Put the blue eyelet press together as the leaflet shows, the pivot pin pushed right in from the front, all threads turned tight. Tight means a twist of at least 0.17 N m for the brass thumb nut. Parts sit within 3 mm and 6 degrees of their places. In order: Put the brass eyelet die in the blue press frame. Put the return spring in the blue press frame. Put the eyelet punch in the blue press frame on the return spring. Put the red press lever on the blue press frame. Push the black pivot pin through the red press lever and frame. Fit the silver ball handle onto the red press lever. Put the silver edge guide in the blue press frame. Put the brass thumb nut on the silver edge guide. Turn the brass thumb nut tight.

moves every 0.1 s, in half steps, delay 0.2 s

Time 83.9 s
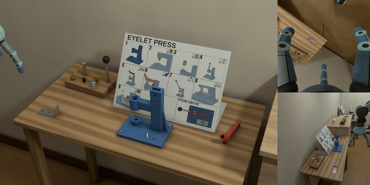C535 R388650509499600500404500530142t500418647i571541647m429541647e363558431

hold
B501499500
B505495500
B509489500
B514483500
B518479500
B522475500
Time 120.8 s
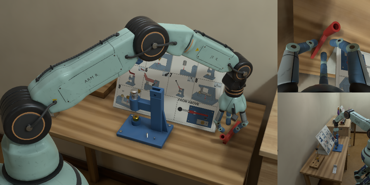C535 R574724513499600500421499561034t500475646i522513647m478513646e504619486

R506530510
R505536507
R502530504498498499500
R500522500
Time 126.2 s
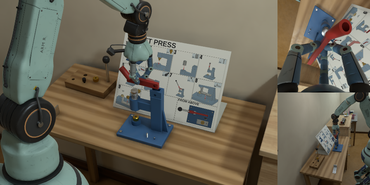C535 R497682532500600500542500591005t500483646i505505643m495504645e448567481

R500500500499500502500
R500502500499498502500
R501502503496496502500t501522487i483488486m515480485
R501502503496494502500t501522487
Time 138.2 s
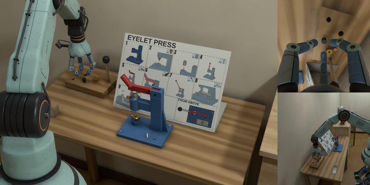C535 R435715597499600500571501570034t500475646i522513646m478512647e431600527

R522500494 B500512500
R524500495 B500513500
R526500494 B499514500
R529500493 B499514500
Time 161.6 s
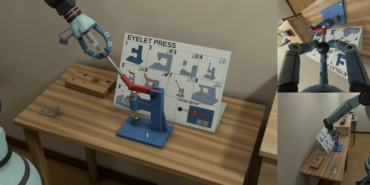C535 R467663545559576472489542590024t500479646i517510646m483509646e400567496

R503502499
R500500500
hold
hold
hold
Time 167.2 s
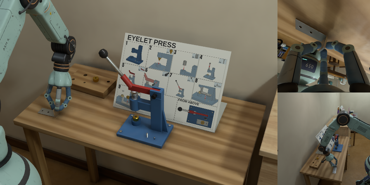C535 R414729554483589458593500463012t500484645i512507644m489506644e410601533

Rm504498500
Rt500505500i496498500
Rt500506500i494497500m505497500
Rt500505500i494497500m505497500
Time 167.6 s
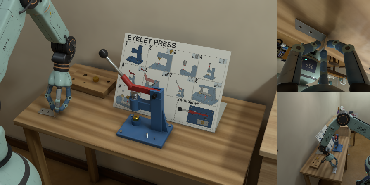C535 R414729554483589458593500463013t500485647i513507647m487507647e410601533

Rt500500499
Rt500499499i499499499m506496499
Rt500504498i496496497m504497498
Rt500515494i486491491m513492491
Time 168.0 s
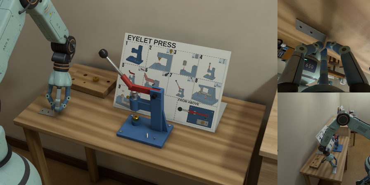C535 R414729554483589458593500463006t500487647i508506648m491506648e410601533

Rt500522489i476485482m522486482
R500494500t500525484i472483476m527483476
R501478498501502498500t500524485i473483477m526483477
R500458496502508497500
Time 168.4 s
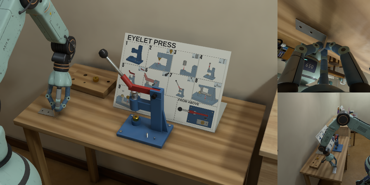C535 R414729554483589458593500463001t500489647i505505646m494505646e410601533

R500438488504520493500
R500422479505534487500
R501410473505548482500
R500406468507554479500
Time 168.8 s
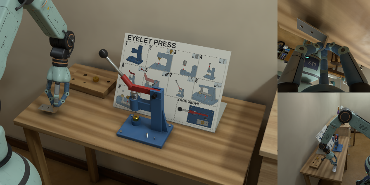C535 R414719552482591461588497453000t500490646i505505646m494504646e408589525

R501408466507556479500
R503408467507558479500
R504418468508558482500
R510426466507558483500
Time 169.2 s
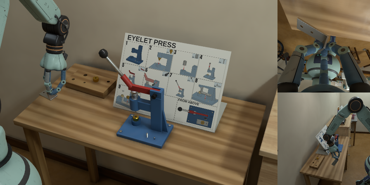C535 R414699546484595474561489422000t500490646i505505646m494504646e403572505

R519438467506558485500
R528452467507558488500
R534468469508558491500
R539478467508560493500
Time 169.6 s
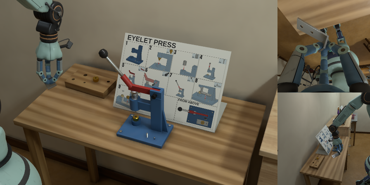C535 R418684539487598487520489403000t500490646i505505646m494504646e397563488

R546488467509560496500
R551496467511560497500
R555506467511560497500
R558512466512560500500
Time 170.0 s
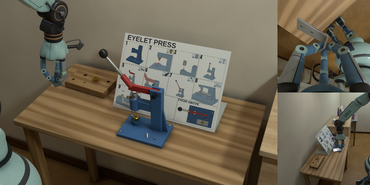C535 R427680532488599499475496403000t500490646i505505646m494504646e395560479

R563520466512558502500
R567526467512560502500
R569532468512558502500
R572536467514558503500
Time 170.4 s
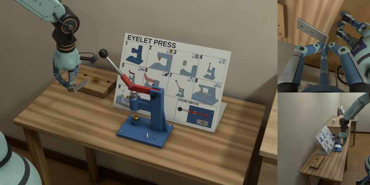C535 R440683525489598514435504424000t500490646i505505646m494504646e399560478

R572540467514558503500
R572542467514558503500
R573542468514558503500
R573542468514560503500
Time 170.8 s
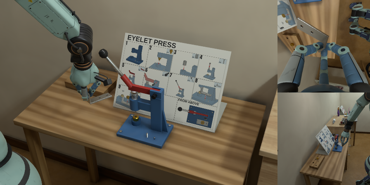C535 R456692519495596527408507460000t500490646i505505646m494504646e410564481

R573544468514560503500
R572544470516558504500
R573544472517558503500
R573546484514554503500
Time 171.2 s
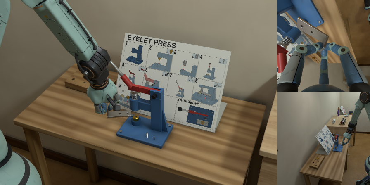C535 R472701512506593537400504505000t500490646i505505646m494504646e426569480

R566552510511542501500m526484478
R550550533507526499500
R534542542503512499500
R519526536
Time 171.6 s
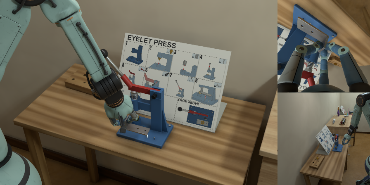C535 R487712510518589542408499540000t500490646i505505646m494504646e439579482

R510512524
R503504511
hold
hold
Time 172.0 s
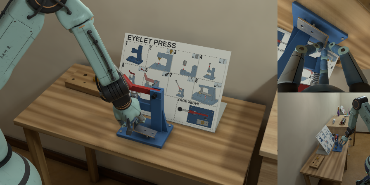C535 R491717516519589542410499543000t500490646i505505646m494504646e443582486

hold
R502500501
R502502501498500496500
R500504500497498494500
R500504500497498494500
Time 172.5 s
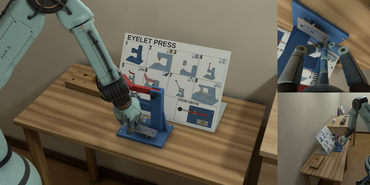C535 R491718517519589542409500542000t500490646i505505646m494504646e443583486

R500504500497500494500
R500506500496500495500
R500506500498498496500
R502508501
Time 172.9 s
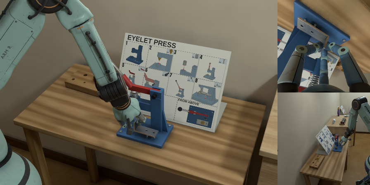C535 R491719517523589539409505542000t500490646i505505646m494504646e442583487

R500510500499500497500
R500510500
R500510500
R500510500
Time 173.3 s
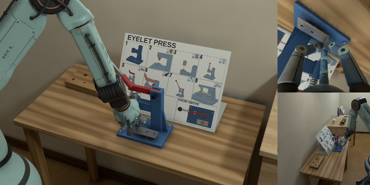C535 R492721517524589539409507541000t500490646i505505646m494504646e444584488

R500510500
R500510500
R500510500
R500510500
